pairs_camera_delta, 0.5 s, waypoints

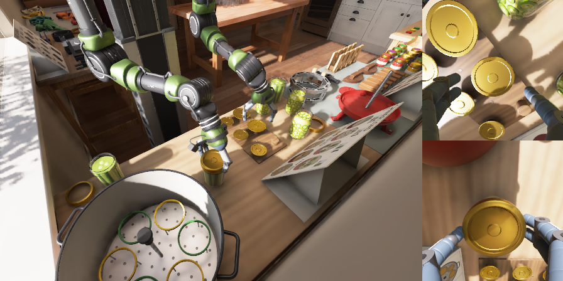R 11 65 645, 2 68 73, -66 -54 52, 84, tips 0 -49 145, 12 52 147, -12 52 147. L 208 -101 859, 1 68 73, 98 12 -13, 95, tips 0 57 145, 12 -56 147, -12 -55 147. Base. Camera 641, -2 -68 -73

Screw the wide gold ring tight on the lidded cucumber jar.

R: position x=-3 y=+3 z=+6 rotation rx=+1.3 ry=+41.9 rz=+45.7 grip=-15 thumb thumb_x=+0 thumb_y=+32 thumb_z=-6 index index_x=+0 index_y=-28 index_z=-3 middle middle_x=+0 middle_y=-29 middle_z=-3 | L: position x=+1 y=+0 z=+0 grip=+1 thumb thumb_x=+0 thumb_y=+0 thumb_z=+0 index index_x=+0 index_y=-1 index_z=+0 middle middle_x=+0 middle_y=+0 middle_z=+0 | base forward=+0 left=+0 turn_left=+0.0
